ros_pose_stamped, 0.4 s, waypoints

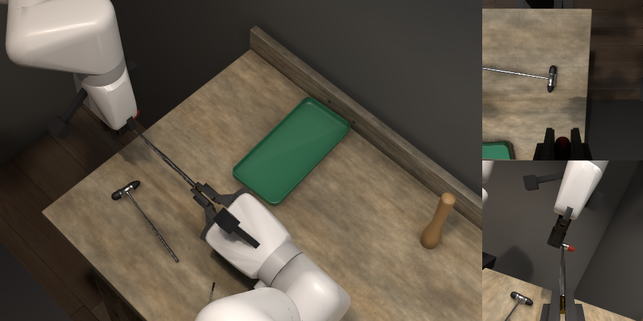R 418 -57 1009, 0 100 2, 92 -1 38, 4. L 397 144 1032, 0 0 -100, 0 100 0, 15. Camera 27 -536 2136, 36 37 -85, 71 -70 0
right_pose: {position: {x: 0.4179, y: -0.0573, z: 1.0085}, orientation: {x: -0.388, y: -0.581, z: -0.595, w: 0.396}}
right_gripper: {position: 0.0043}
left_pose: {position: {x: 0.3974, y: 0.1440, z: 1.0320}, orientation: {x: 0.001, y: -1.000, z: -0.001, w: 0.001}}
left_gripper: {position: 0.0146}

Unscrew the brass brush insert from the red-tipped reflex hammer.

right_pose: {position: {x: 0.4177, y: -0.0712, z: 1.0084}, orientation: {x: -0.389, y: -0.582, z: -0.595, w: 0.395}}
right_gripper: {position: 0.0000}
left_pose: {position: {x: 0.3973, y: 0.1436, z: 1.0323}, orientation: {x: 0.001, y: -1.000, z: 0.000, w: 0.000}}
left_gripper: {position: 0.0000}
